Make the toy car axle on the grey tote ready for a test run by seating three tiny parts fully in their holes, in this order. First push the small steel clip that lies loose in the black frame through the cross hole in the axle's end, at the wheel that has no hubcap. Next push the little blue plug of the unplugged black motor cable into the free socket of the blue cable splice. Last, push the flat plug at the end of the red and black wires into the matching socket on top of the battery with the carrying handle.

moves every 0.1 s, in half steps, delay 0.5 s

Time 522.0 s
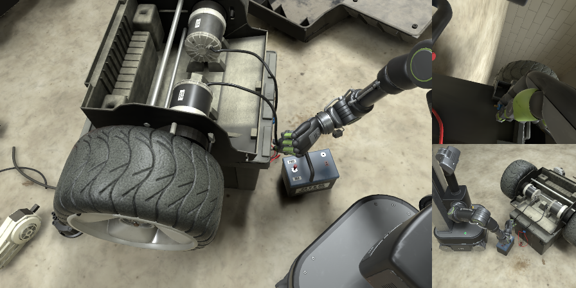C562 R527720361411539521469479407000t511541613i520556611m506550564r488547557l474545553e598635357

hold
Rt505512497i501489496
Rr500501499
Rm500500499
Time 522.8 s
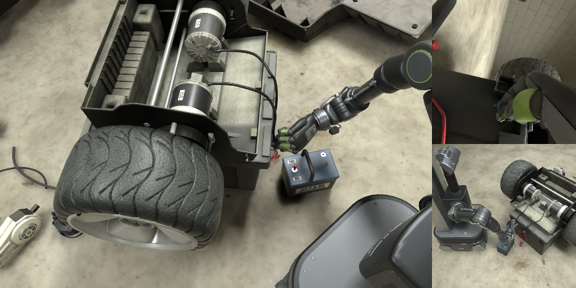C562 R525720363411539521469479407000t511541613i520556611m506550562r488547556l474546552e597636357

hold
hold
Rt505508498i501494498m500500502r500500501l500500501
Rt505498500i500504501m500499506r501497503l500499503
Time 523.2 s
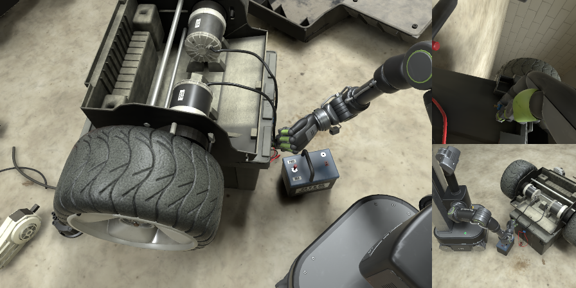C562 R526721363411539521469479407000t512541613i520556611m506550561r488548556l474546551e597636357

Rt504491500i498511502m500499507r500498507l501498505
Rt504490500i498512502m500500505r500499504l501499505
Rm500501504r500500505l500500504
Rt501496500l500500503
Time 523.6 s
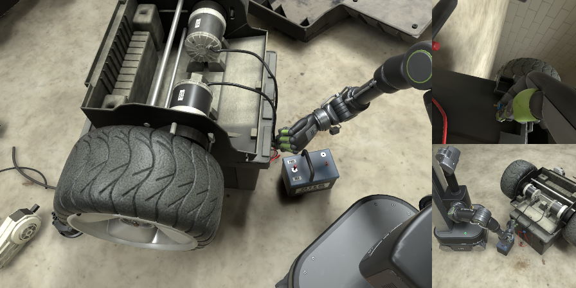C562 R526721363411539521469479407000t512542613i520556611m506550561r488548556l474546551e597636357

Rt500499500i500501500r500500502
hold
hold
hold
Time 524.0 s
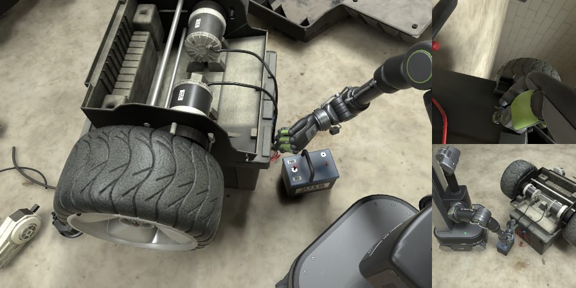C562 R526721363411539521469479407010t516533613i518568613m506549569r488546562l474544556e597636357

hold
R513500498
R525500496e520498503
R534498496
R534498496
R528498497
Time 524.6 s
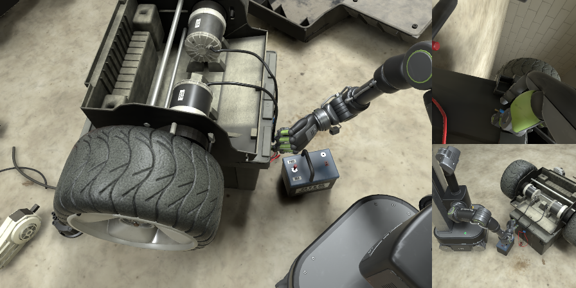C562 R526721363411539521469479407011t516532613i518569613m506550570r488546564l474544558e597636357

R521500496
R511498499
R504498498
hold
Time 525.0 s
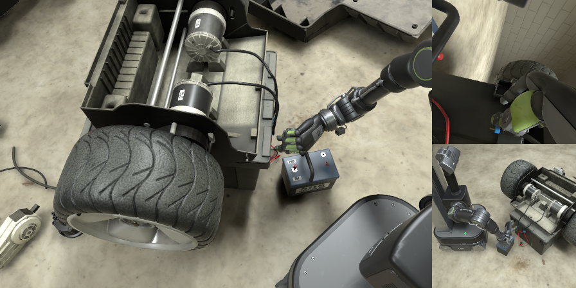C562 R531721363411539521469479407011t516532613i518569613m506550570r488546564l474544558e601635358

hold
hold
Rt500499500i500501500m500500501
Rt500492501i501509500m500500510
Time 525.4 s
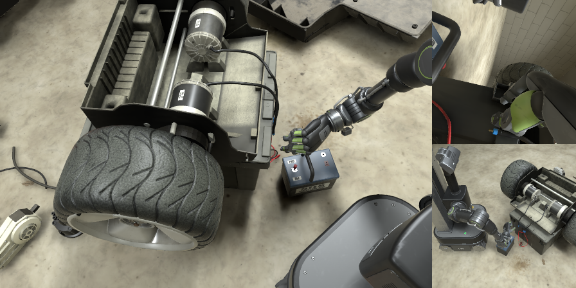C562 R534721362410539521469479407011t516532613i518569613m506550570r488546564l474544558e602634357

Rt500480501i503521499m499507529
Rt500472500i504527497m499532540
Rt500473499i505523496m501548532
Ri505513497
Rm502524502
Rm501511500
Rm500506500
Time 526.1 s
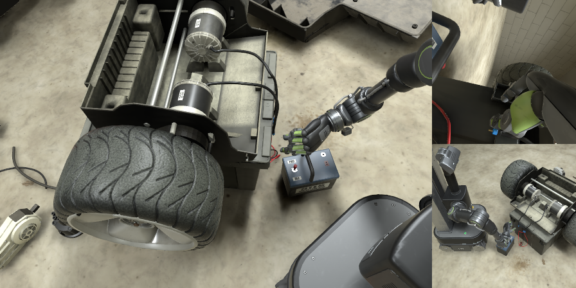C562 R534721362411539521469479407031t516520615i520583613m506552591r488546564l474544558e602634357

R500498500501502502500t500506500i500496502m500493500
R503498501505506502500t500512500i500490503m500489500
R503498501510510502500t500511500m500490500
R503498501513514504500t500510500i500493502m500490500
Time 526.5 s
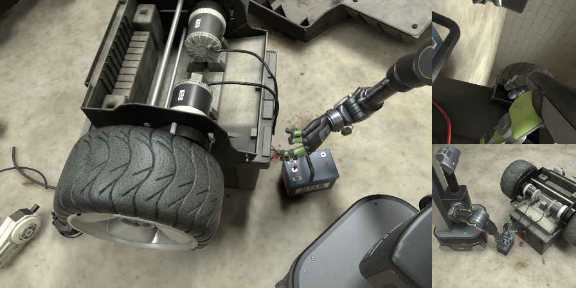C562 R534721362411539521469479407084t516498613i525600609m507598615r488546564l474544558e602634357

R503498501514516506500t500510500i500492502m500489500
R504496500516518505500t500510500i500491502m500489500
R504496500515518504500t500509499i500490501m500488499
R504496500515518504500t500509500i500489501m500487500
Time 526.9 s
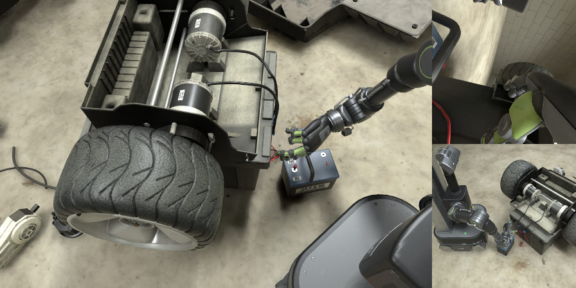C562 R534721363411539523468480407076t516503614i526596611m507594615r488546564l474544558e603634357

R503496501516518505500t500509500i500488500m500489500
R502496499516518505500t500510500i500493500m500495500
R502496499513516504500t500510500i500495500m500497500
R503498501511512504500t500504500i500496500
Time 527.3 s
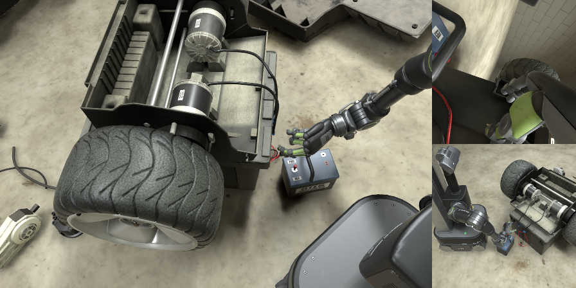C562 R535720363413532538457489410049t516517614i526584614m507580615r488546564l474544558e608633357

R501498502508508503500t500504500
Rt500504499m500497499l500500499
Rt500502500m500499500l500500499
Ri500499500l499500500
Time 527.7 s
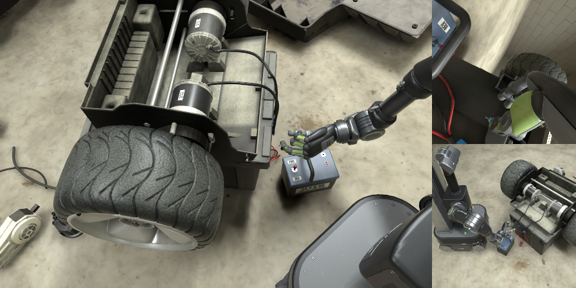C562 R536719364418524551446497416026t516527614i525571614m507569615r488546564l474544558e612633358

Rm500501500l500500501
hold
hold
hold
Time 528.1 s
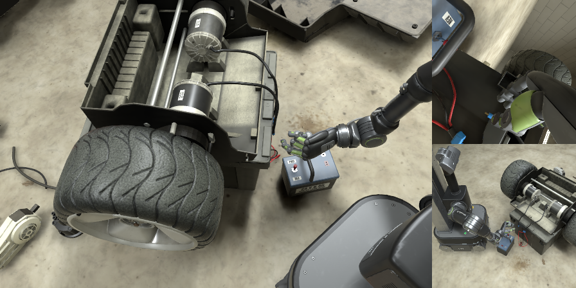C562 R536719364420521556442500418019t516532613i525568614m507567615r488546564l474544558e613634358

hold
Rt505499500
hold
Rt505499500
Rt505499500
Rt505500500
Rt505500500
Rt504500500
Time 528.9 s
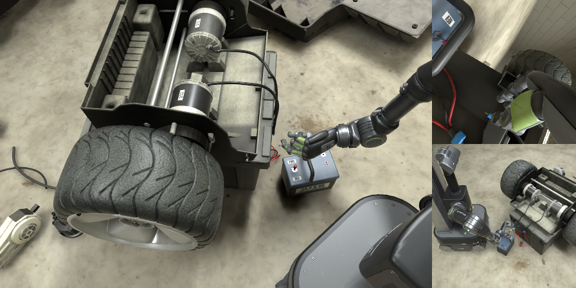C562 R536719364420521556442500418019t520532614i525567613m507567614r488546564l474544559e613634358

hold
hold
Rt495500500m500496499
Rm499495498
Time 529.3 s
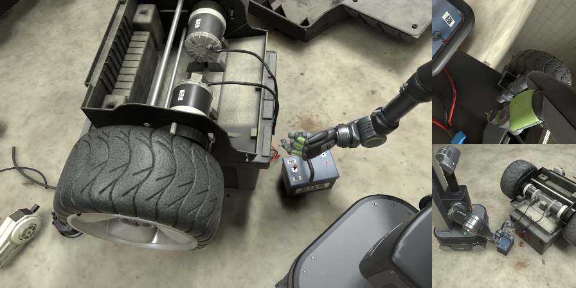C562 R536719364420521556442500418019t525532614i525567613m507567614r488546564l474544559e613634358

Rm499495498
Rt497500500m499495498
Rm499495498
Rm499495498
Rm500495498
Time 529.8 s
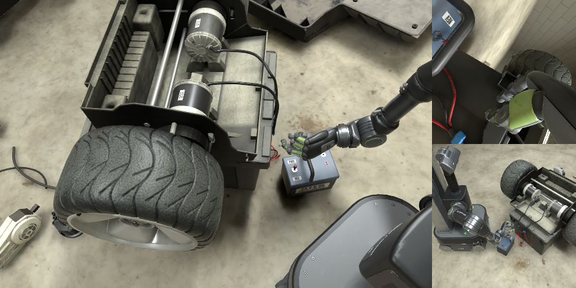C562 R536719364420521556442500418019t527532614i525567613m507567614r488546564l474544559e613634358

Rm500495498
Rm500496498
Rm500496497
Rm500496497
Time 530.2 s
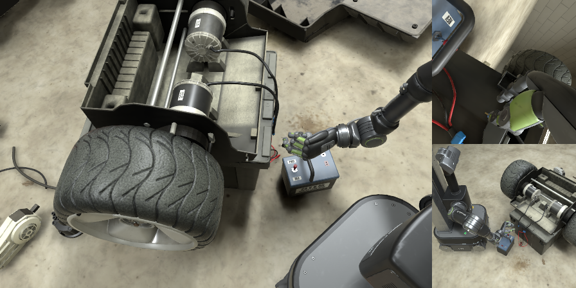C562 R536719364420521556442500418015t521532614i525567613m505559611r488546564l474544559e613634358

Rm500496497
Rm500496497
R498498501499500498500m500496497
R491498505498500496500m500496497
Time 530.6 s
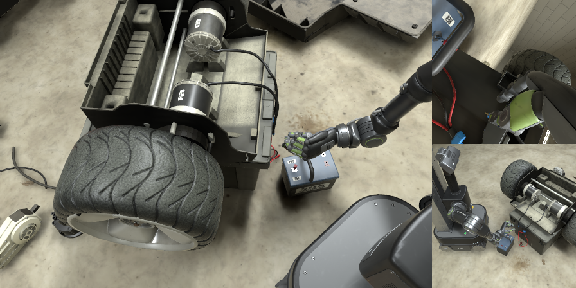C562 R536719364420521556442500418013t521532614i525567613m505554609r488546564l474544559e613634358

R484496508496500493500m500496497
R478496514495498489500m500496497
R474494515492498488500m500496497
R472496516491498487500m500496497
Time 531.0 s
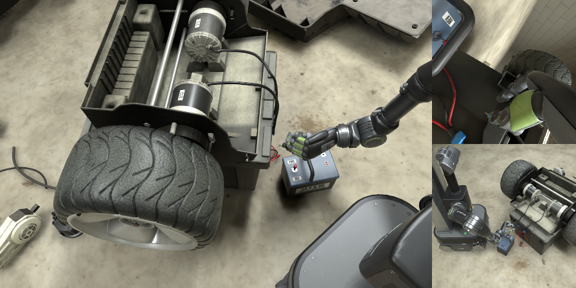C562 R536719364420521556442500418010t521532614i525567613m505549605r488546564l474544559e613634358

R474496515495498489500m500496497
R478496514497498495500m500497497
R485498510m500497497
R488498508
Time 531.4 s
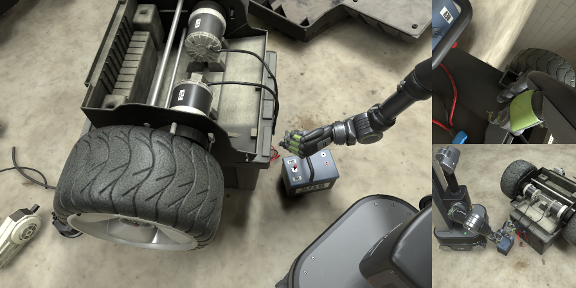C562 R533719366421527555443500418008t521532614i525567613m505544601r488546564l474544559e610631357

Rm500499498
R496500502
Rm500500499
Rm500500499
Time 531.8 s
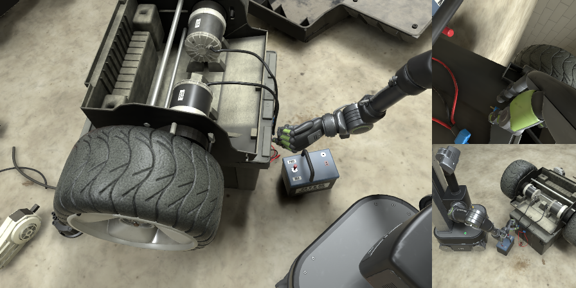C562 R528718369422534553444500417006t521532614i525567613m505540598r488546564l474544559e606630356

Rm500500498
Rt499502501i500496500m500502501
Ri500495499m500499498
Ri500495499
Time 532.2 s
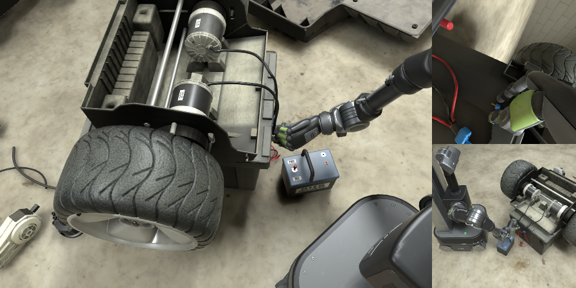C562 R527718370422534553444500417005t521532614i525567613m505538595r488546564l474544559e606630356

Rt500502501i500495499
Rt500503500m500499498
Rt500505500i499496499
Rt501508499i499495499
Rt501509498m500500499
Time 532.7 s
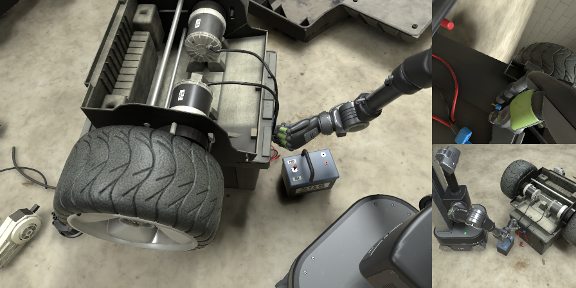C562 R527718370422534553444500417003t521533614i525564613m505539594r488546564l474544559e606630356

Rt501509498i499496499
Ri500498500m500500499
Rt501510497i500499499m500500498
Rt501507498i500501500
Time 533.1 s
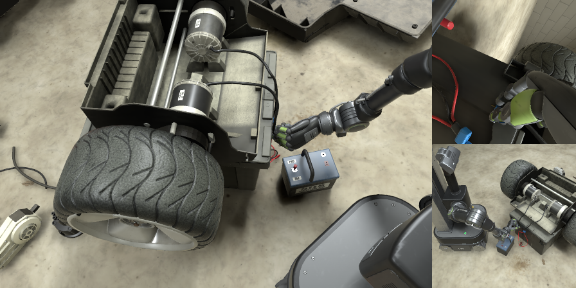C562 R527718370422534553444500417000t520536615i525559612m505537592r488546564l474544559e606630356

Rt500505499i500502501
Rt500507498m500499498
R503498501
R510500502t500501500i499495499
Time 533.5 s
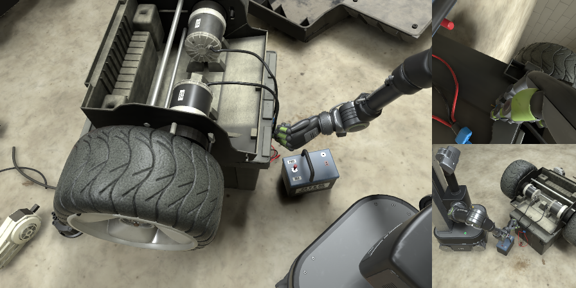C562 R527718370422534553444500417000t521539615i525558612m505537591r488546564l474544559e606630356

R514500506502494499500t501501500i500495499
R513502512502484499500t501500500m500500499
R507500519504474498500t501498500i500497499
R506502521504468498500t500496501i499497499m500500499
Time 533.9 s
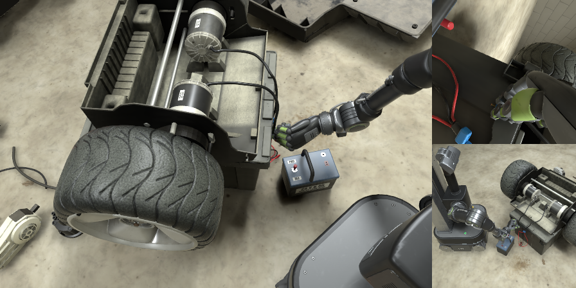C562 R527718370422534553444500417000t521541614i525561612m505537589r488546564l474544559e606630356

R502500521505466497500t500499500i499497499m500500499
R502502521505466497500
R500502518504472498500t501510497m500500498
R496502513502482499500t500510497i500498499
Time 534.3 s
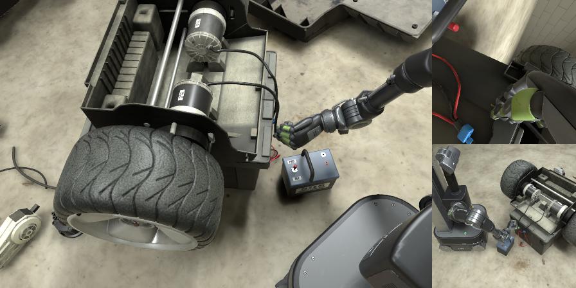C562 R529718371420533549448501415000t521539615i525559612m505537588r488546564l474544559e606630356

R494500510t501510497
Rt500505499m500500499
Rt501505499i500498500m500500499
Rt501506498m500500498
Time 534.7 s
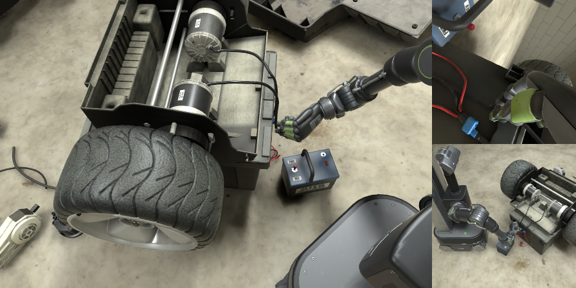C562 R529719376410533529471505404000t521537615i525557611m505537587r488546564l474544559e598634357

R500498500t501504499i499497499
Rt500499500
Rt500498500m500500498
R499502498t499496501i500497499
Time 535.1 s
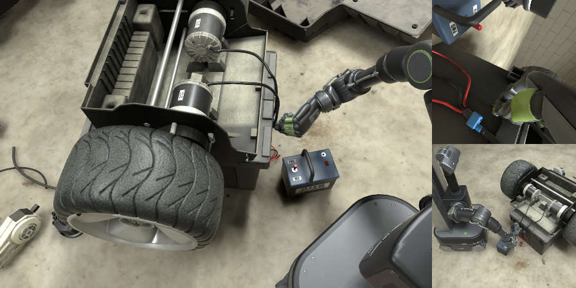C562 R529720377409534524476505403000t522545613i525556611m505537585r488546564l474544559e597635357

Rt500501499
R500504500t500502499m500500498
R500504500
R499504498
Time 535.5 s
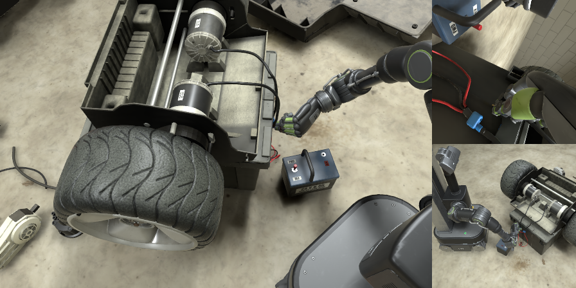C562 R529720377409534524476505403000t522544613i524555611m505537583r488546564l474544559e597635357

R497504499m500500499
R498504501
R500504500m500500499
R500504500
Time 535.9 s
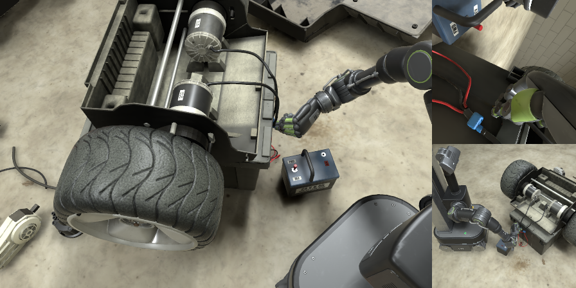C562 R529720377409534524476505403000t521543613i525554610m505537581r488546564l474544559e597636357

R500504500m500500499
R500504500
R499504498
R499504498m500501499
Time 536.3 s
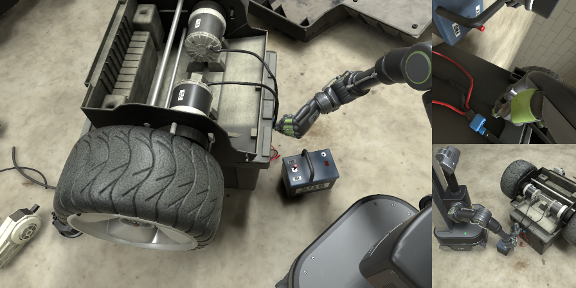C562 R529721377409534524476505403000t521542613i525554610m505537580r488546564l474544559e597637357

hold
Rm500500499
R500500500m500500498
hold
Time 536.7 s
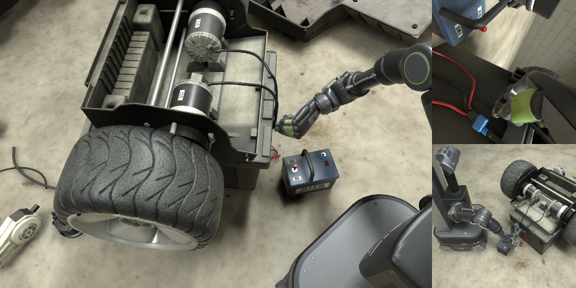C562 R529722377409534524476505403000t521542613i525554610m505537579r488546564l474544559e596638358

hold
Rm500501499
Rt498498500i501509502m500501507
R504496498t495489500i502515503m501523535
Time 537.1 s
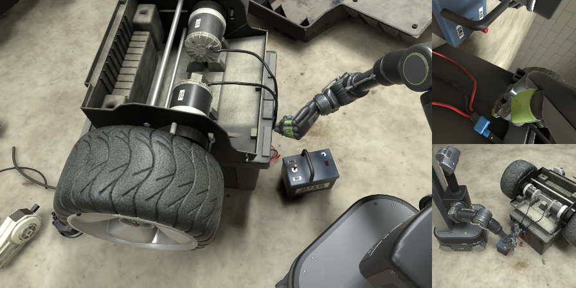C562 R529723377409534524476505403000t521542613i525554610m505538578r488546564l474544559e596638358

R510492497t495487500i501515503m501530536
R516490496497502499500
R519488497495508498500t499495500m501518508
R510488497490514498500m501514505
R504488498487522497500m501510503
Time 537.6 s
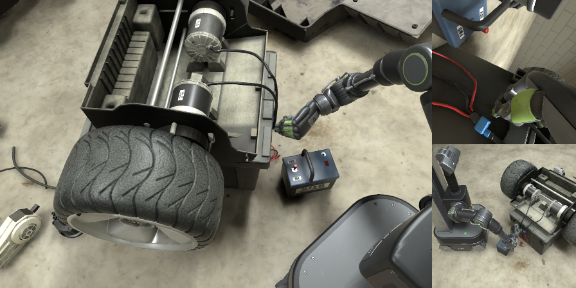C562 R529723377409534524476505403000t520542613i525558611m505539581r488546564l474544559e596638358

R501490497483526497500m501507502
R498486496483528497500
R496486497483528497500
R496484500483528497500
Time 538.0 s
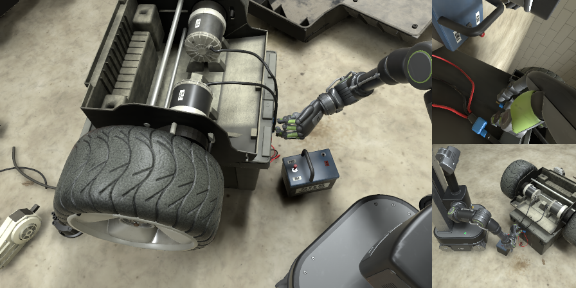C562 R532721377410535527473503404022t516531613i526570614m506568613r488546564l474544559e599635357

R494482501482528500500m498502500
R492480502482530500500m497501500
R490478503482530500500m496499500
R490478503484530499500m495498500
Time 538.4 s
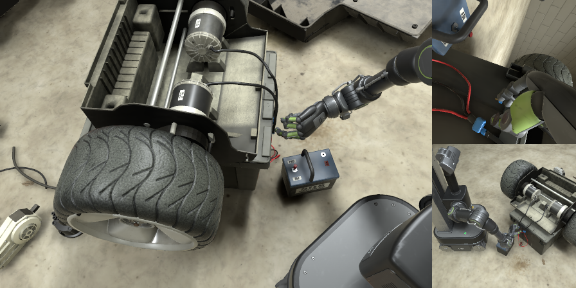C562 R533720377417541538456494410025t516530613i526570614m509573615r488546564l474544559e603632356

R492482502487526500500
R492490502488520499500e519494497
R495492503494512501500e513498500
Rm499506502
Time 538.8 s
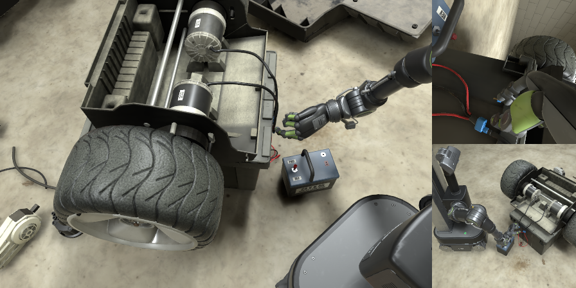C562 R534719376426549547440485421026t516530613i526570614m510574615r488546564l474544559e606628355

Rm499507502
R496498502500500500500m499508502
hold
Rm500509502
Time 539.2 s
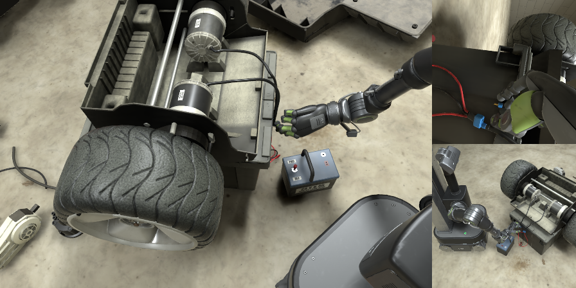C562 R533717377434553553429479433022t516530613i526570614m506567613r488546564l474544559e609626354

Rm500510502
R494500501m500510503
R494504501m500510503
R494506501m501511503
R495506503m501512503
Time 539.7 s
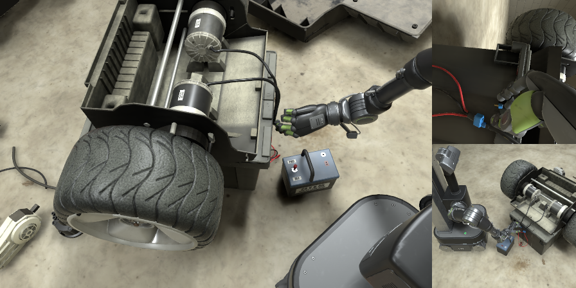C562 R533717377435554554428478435023t516530613i526570614m505567613r488546564l474544559e609626354

hold
R494502501m502513503
hold
Rm502514503
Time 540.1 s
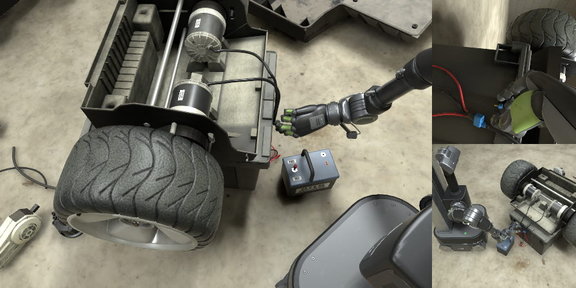C562 R533717377435553554428478435023t516530613i526570614m505567613r488546564l474544559e609627354

Rm501515503
Rm501515503
R496502500m501516503
R496506500
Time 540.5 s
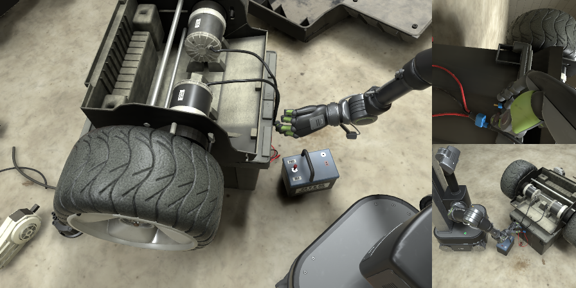C562 R533717377435553554428478435023t516530613i526570614m506567614r488546564l474544559e609627354

R494508501m501517503
R494508501
R494506501
Rm501517503
hold
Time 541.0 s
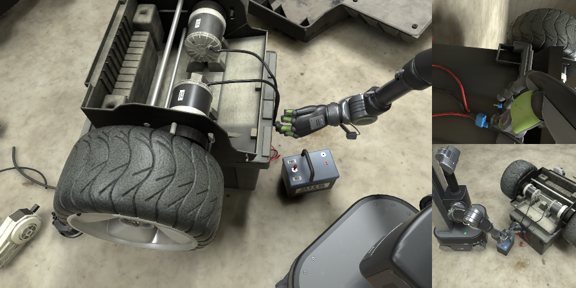C562 R533718377435553554428478435023t516530613i526570614m507569614r488546564l474544559e609627354

hold
R491504500
R491506500m501517503
hold
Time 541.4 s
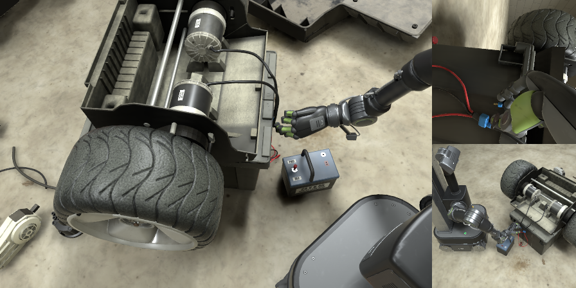C562 R533719377435553554428478435024t516530613i526570614m507569614r488546564l474544559e609628355

R492502502
hold
Rm500518503
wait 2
R490496503
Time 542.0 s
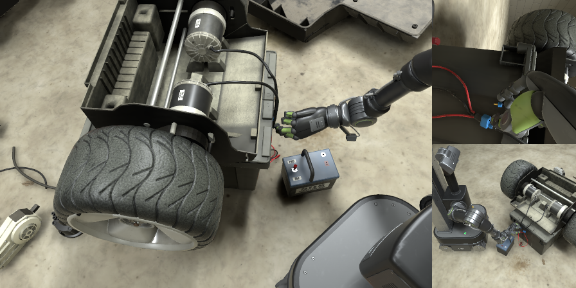C562 R533720377435553554428478435024t516530613i526570614m507570614r488546564l474544559e608629355

Rm500518502
hold
hold
R491494500
R491492500
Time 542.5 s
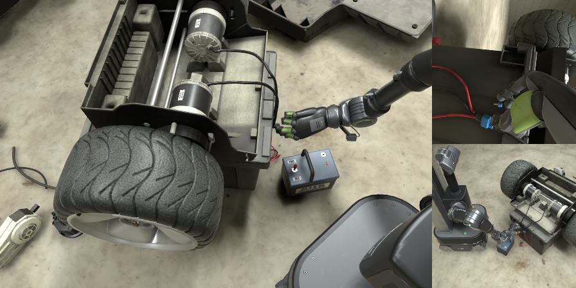C562 R534720377435554554428478435024t516530613i526570614m507570614r488546564l474544559e608629355

hold
hold
R490490503
hold
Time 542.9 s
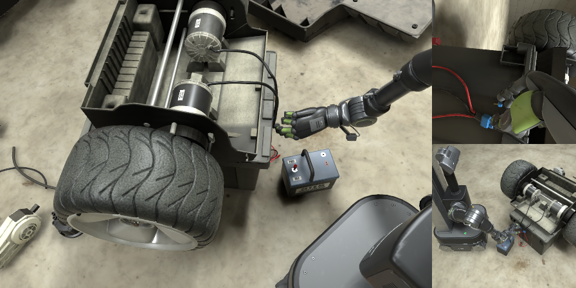C562 R534720377435554554428478435024t516530613i526570614m507570614r488546564l474544559e608629355

R491490500
R491492500m499518503
hold
hold
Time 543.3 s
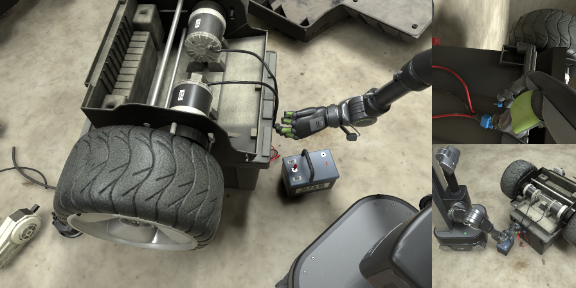C562 R534720377436554554427478435024t516530613i526570614m507570614r488546564l474544559e608628355

hold
hold
R489492501
hold
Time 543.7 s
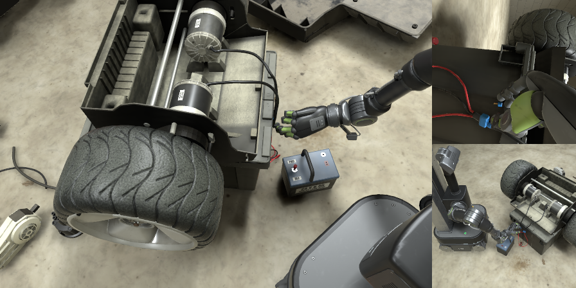C562 R534719377435554554427478435024t516530613i526570614m507570614r488546564l474544559e609628355

hold
R489492501
R489490501
Rm499518502
hold
